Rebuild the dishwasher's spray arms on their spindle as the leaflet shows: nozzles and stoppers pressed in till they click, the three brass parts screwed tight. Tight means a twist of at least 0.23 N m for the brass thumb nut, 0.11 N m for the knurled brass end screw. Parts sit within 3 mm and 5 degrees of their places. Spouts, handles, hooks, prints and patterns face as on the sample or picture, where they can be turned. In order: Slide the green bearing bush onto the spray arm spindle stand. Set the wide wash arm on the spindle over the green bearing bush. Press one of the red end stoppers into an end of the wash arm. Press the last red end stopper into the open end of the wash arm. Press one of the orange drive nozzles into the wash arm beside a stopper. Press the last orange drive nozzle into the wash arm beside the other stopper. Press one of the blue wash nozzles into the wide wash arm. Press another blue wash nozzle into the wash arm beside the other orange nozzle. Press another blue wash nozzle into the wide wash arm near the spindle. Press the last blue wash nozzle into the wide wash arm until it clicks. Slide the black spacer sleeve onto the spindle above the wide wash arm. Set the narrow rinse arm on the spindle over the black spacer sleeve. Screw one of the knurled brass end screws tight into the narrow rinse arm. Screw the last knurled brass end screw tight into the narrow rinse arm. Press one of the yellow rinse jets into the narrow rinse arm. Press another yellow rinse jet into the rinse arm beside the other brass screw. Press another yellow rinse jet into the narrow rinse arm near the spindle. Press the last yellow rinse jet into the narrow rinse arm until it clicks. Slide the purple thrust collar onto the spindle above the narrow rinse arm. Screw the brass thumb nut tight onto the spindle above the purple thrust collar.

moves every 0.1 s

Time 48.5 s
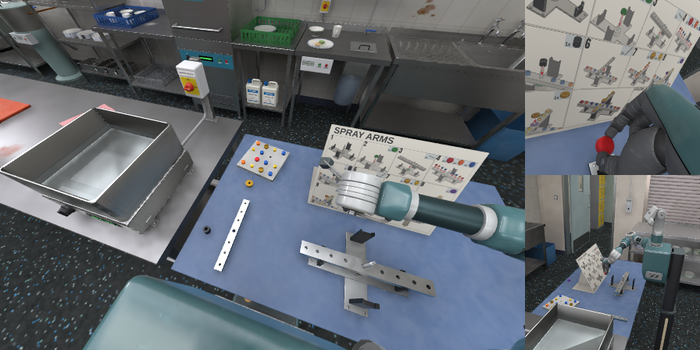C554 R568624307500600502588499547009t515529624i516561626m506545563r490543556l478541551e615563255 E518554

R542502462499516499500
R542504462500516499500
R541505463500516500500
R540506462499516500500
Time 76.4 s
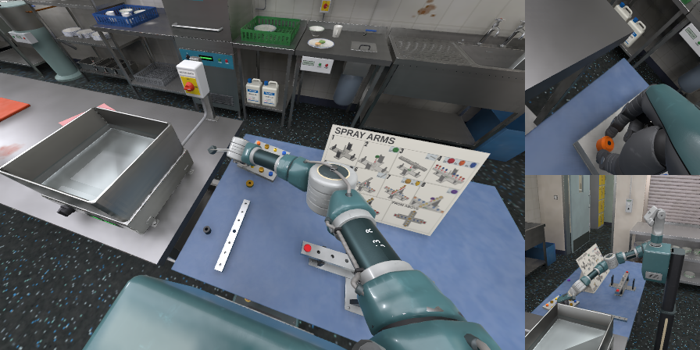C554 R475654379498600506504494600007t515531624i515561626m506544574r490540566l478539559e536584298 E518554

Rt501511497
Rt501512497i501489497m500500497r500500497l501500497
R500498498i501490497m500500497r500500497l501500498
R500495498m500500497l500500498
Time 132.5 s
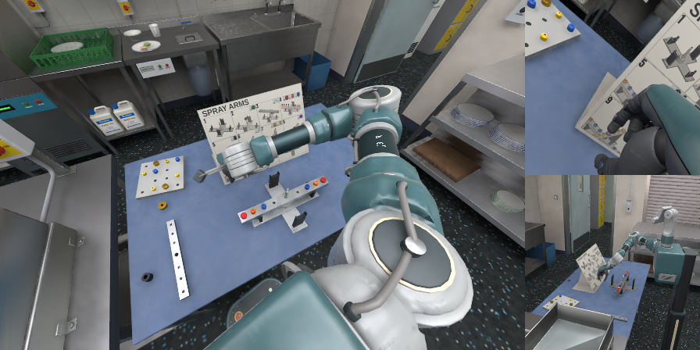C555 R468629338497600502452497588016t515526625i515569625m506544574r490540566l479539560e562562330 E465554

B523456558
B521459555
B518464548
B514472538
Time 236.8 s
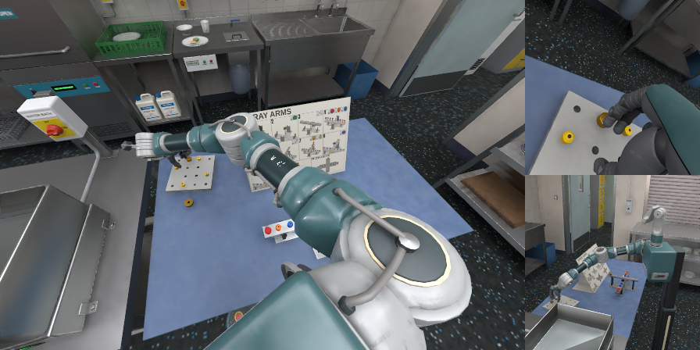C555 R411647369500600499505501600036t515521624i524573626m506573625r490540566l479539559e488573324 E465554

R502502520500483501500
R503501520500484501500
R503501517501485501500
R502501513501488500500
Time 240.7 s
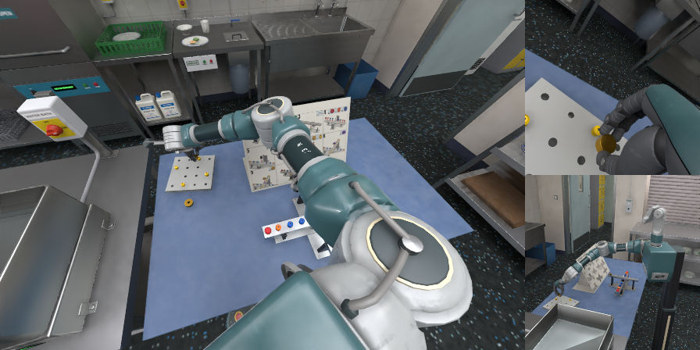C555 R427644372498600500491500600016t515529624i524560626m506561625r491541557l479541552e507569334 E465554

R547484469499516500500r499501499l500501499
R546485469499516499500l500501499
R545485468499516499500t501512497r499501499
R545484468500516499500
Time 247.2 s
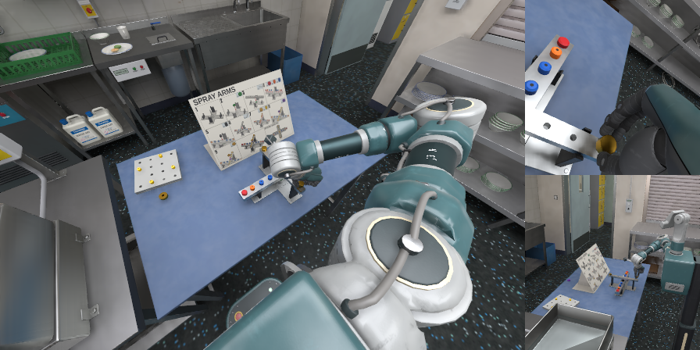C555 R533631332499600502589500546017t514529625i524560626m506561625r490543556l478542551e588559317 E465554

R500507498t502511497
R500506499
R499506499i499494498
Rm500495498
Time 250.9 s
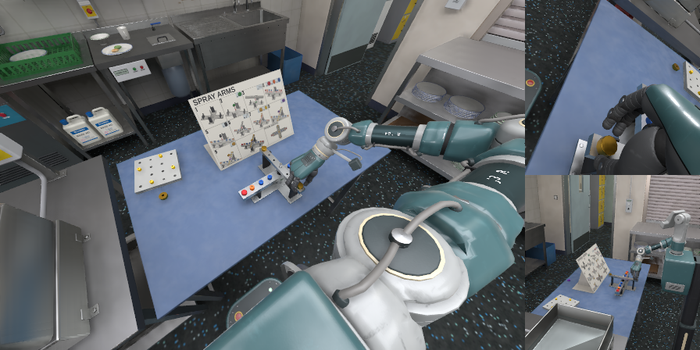C555 R532634331501600498411500454031t516524624i524570626m507569625r490539563l479538557e605552296 E465554

R499500499500452500500l500500502
R499499499500449500500r500501501
R499500498500449499500r500501501
R499499498500449499500r500501501l500501501
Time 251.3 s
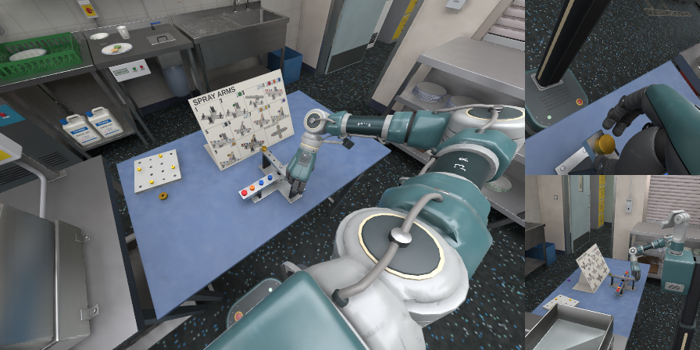C555 R532634330502600499463500407030t515524624i524570626m507569625r490540565l479538559e596557309 E465554

R500499498500448499500e476506527
R500499498500448500500r500500501
R500499499500449500500
R500500498500449499500
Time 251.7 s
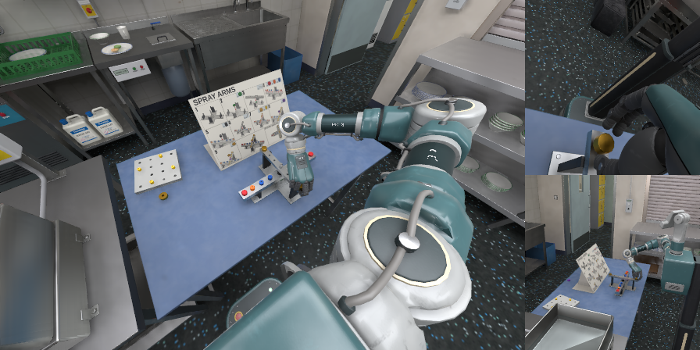C555 R533634330501600500527500404030t515524624i524570626m507569625r490540566l478539559e587559318 E465554

R500500498500449500500
R500500498500449500500
R501499499500449500500
R500499499500449500500
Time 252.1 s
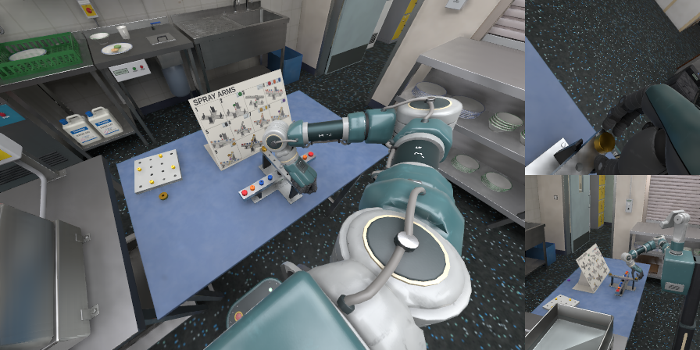C555 R533634331500600501589500455030t515524624i524570626m507569625r490540566l478539559e582561322 E465554

R500500499500449500500e502496499
R500500499500449500500
R500499499500449500500
R500499498500449500500
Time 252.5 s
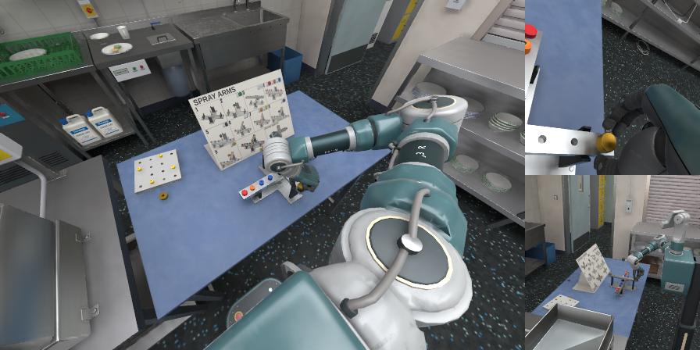C555 R533634331499600501596501526030t515524624i524570626m507569625r490540566l478539559e585560320 E465554

R500500499501450500500
R500499499501459500500
R500499499500470500500t500503500i500496500m500498500
R499499500500485500500t500505500i500494500m500492500
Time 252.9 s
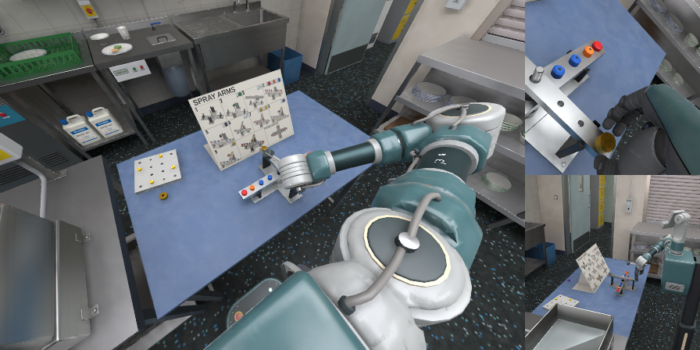C555 R532634331499600500565501576029t516525624i524569626m507569625r490540566l478539559e594558312 E465554

R499499500501497500500t499505500i500494500m500490500
R498499500t499505500i500494500m500495500
Rt500504500i500495500m499500500
Rt501502499i500498499m500498499
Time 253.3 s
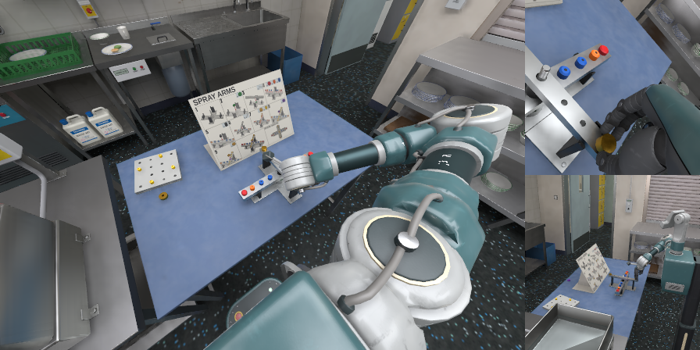C555 R532634331499600501563500578019t515529625i524562626m506563626r490540566l478539559e594558311 E465554

Rt501506498i499497498m500495498r500500498l500500498
R499500499500503500500t501507498m500494498r500500497l501500497
R499500499500516500500t501508498i499496499r500500497
R499500499500531500500r500500497l501501497
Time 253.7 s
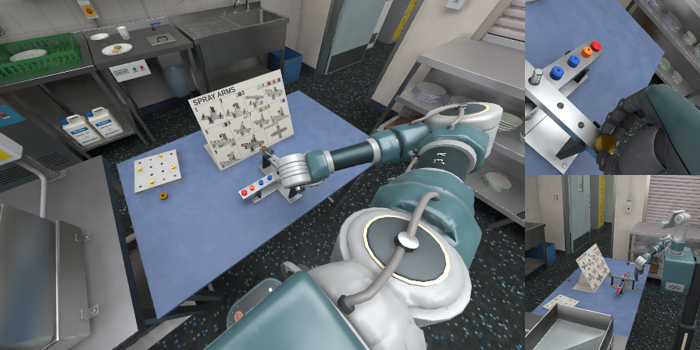C555 R532634332499600501574500567017t515530624i523562625m506562625r490540563l479539557e592559313 E465554

R499500499500544500500t501508498i500496499r500500497
R499499499500552500500t502509498i500495499m500494498r500500497l500500498e476501521
R499499499500556500500t502511498r500500497l500500498
R499499499500557500500t502511497l500500498
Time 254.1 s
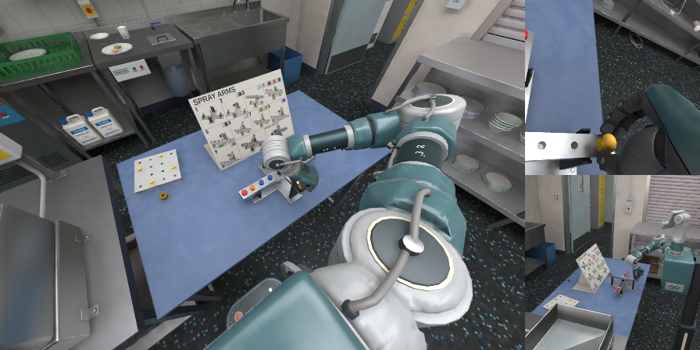C555 R533634331500600502600500500017t515531624i524562626m507562625r490540560l479540554e583560322 E465554

R499499499499557500500i499495498m499493497r500501497l500501498
R499499499499557500500i499494498l500501498
R499500499500557500500
R499500499500557500500r499501499l500501499
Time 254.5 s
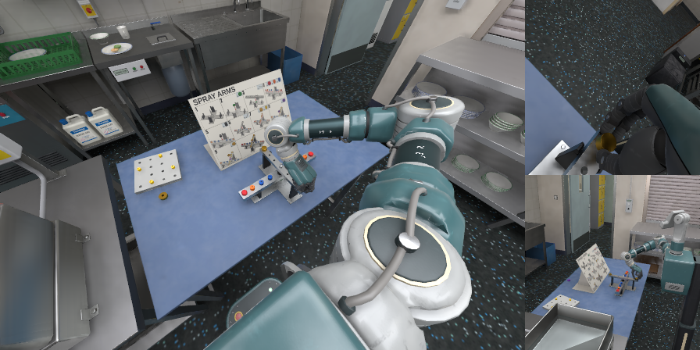C555 R533634331501600501576500435016t515531624i524562625m506562625r490541557l478541552e583560322 E465554

R500500499500557500500
R500499499501557500500
R500499499501556500500i498494498r500502499
R500499499500556501500t501508498m500494498
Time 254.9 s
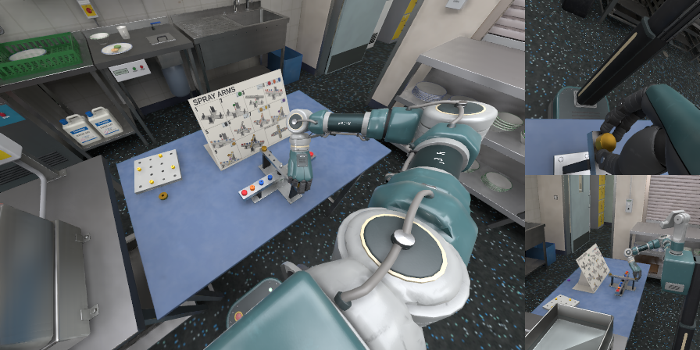C555 R533634331502600500495500400016t516531624i524562625m506561625r490542556l478542551e590559315 E465554

R500500499500556501500t500506499i499495499m500495499
R500500499501556500500
R500499499501556500500t500508498
R500499499501554500500t500509497m500495498e526488462
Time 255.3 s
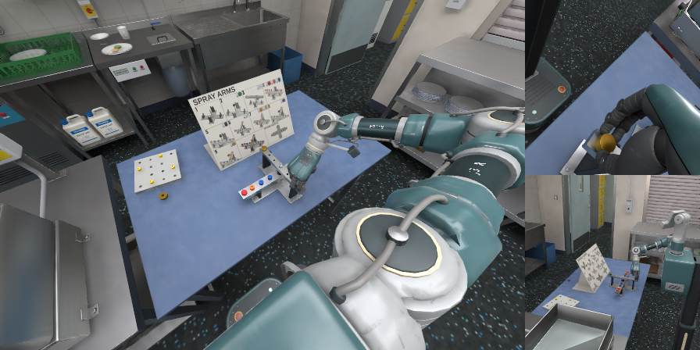C555 R533634331501600499424500435017t515530624i524562626m506561626r490543556l478542551e601554302 E465554

R500500499500544501500t500511497i499495498
R499500498500533501500t501509498i499496499m500496498
R499500498500519500500t500503500i500499500m500499500
R498500498500509500500t500499500i500501500m500501500
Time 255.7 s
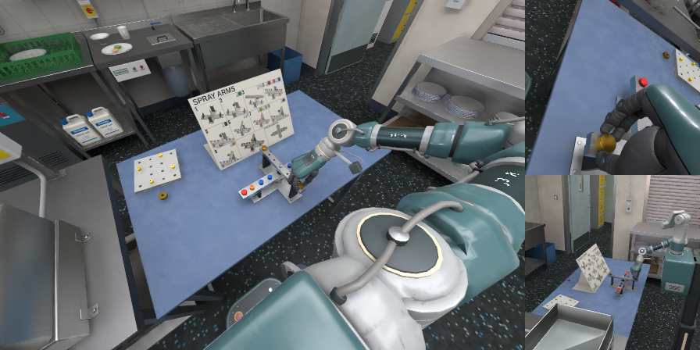C555 R532634331500600498405500470017t515530624i524562626m506561626r490543556l478542551e607550292 E465554

Rt501498500i500501500m500501500
Rt501498500i500502500m500502500
Rt501498500i500503500m500503500
Rt500495500i500507500m500507500r500499501l500499501
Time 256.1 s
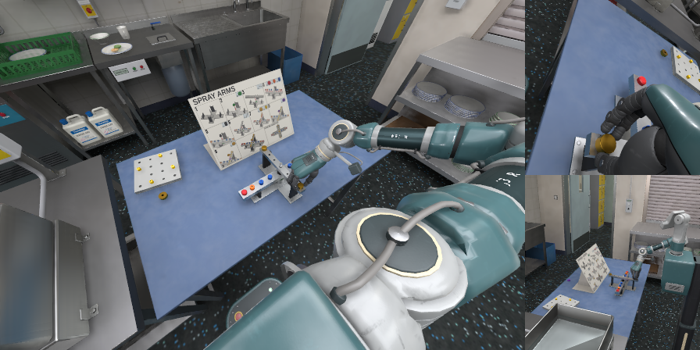C555 R532634331500600498404500473023t516527625i524565626m506564626r490543556l478542551e607550291 E465554

Rt500496500r500500503l500500503
Rt500498500r500499504l501498505
R499499499501498500500i500501500r500498507l500499503
R499499499501486500500t500501500l501498504
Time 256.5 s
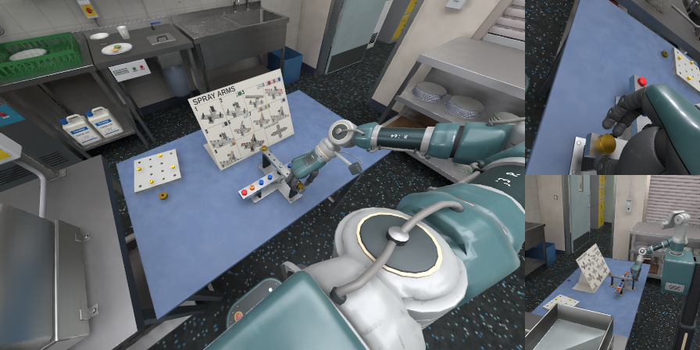C555 R532634331500600499405500470031t515524625i524570626m506570626r490541562l478540556e607550292 E465554

R499499499500471500500r500499504l501499504
R499500499500459500500r500500502l501499503
R499500499500452500500r500500502l500500502
R499500499500449499500
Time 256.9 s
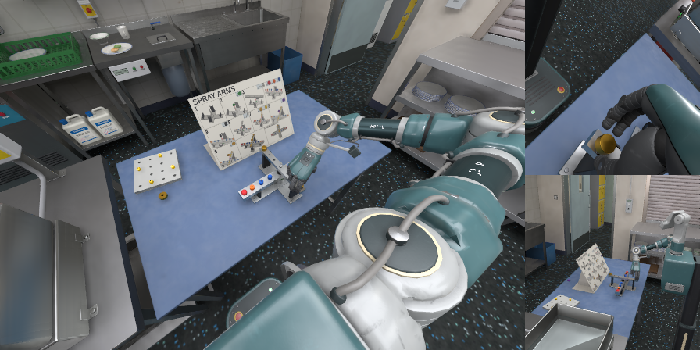C555 R532634331500600500432500427031t515524625i524570626m506570626r490540565l479539559e601554302 E465554

R499499499500449499500
R499499498500449499500e475508532
R500499498500448499500
R500499498500448499500
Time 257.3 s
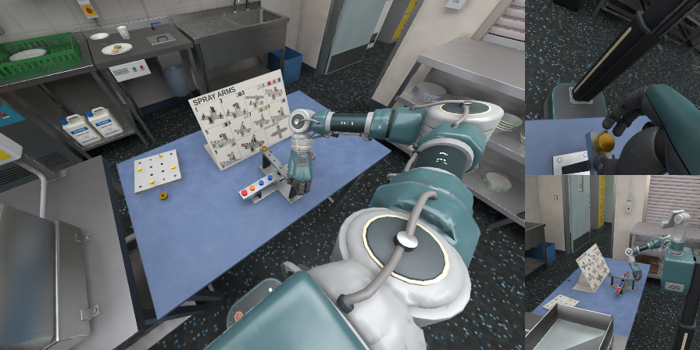C555 R533634331501600500499500400031t515524625i524570626m506570626r490540566l478539560e591558314 E465554

R500501498500449499500
R500500498500449500500
R500500498500449500500
R500499498500449500500e489500509
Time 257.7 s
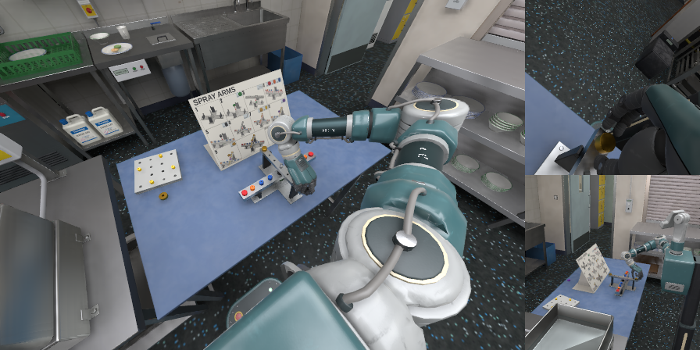C555 R533634331500600501573500432031t515524625i524570626m506570626r490540566l478539560e584561320 E465554

R500500499500449499500
R500499499501449499500
R500500499500449500500
R500499499500449500500
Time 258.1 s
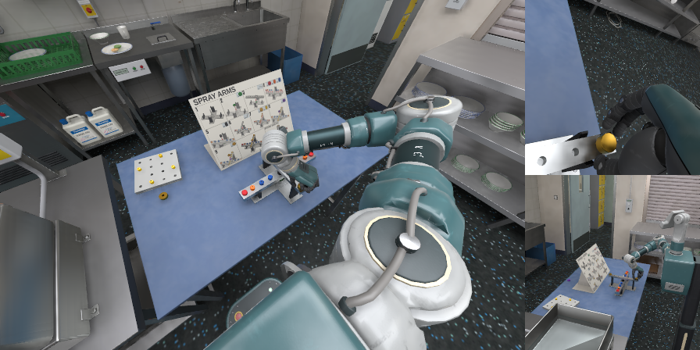C555 R533634331500600501600500499031t515524625i524570626m506570626r490540566l478539560e583561322 E465554

R500500499500449500500
R500500498500449500500
R500500498500450500500
R500499499501459500500
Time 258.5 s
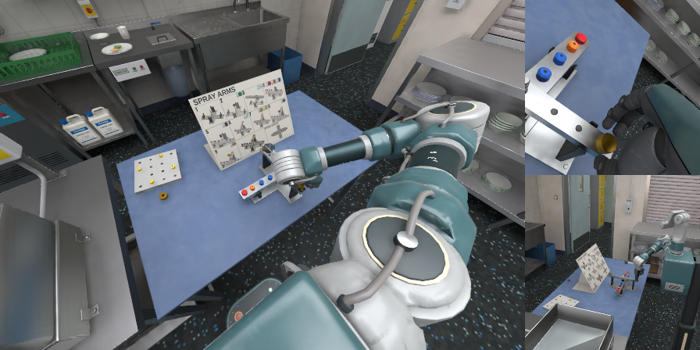C555 R533634331499600500576501565031t515524625i524570626m506570626r490540566l478539560e590559316 E465554

R499499499501470500500t500504500i500496500m500496500
R499499499t500506500i500494500m500494500
Ri500494500m500494500
Rt500505500i500494500m500494500
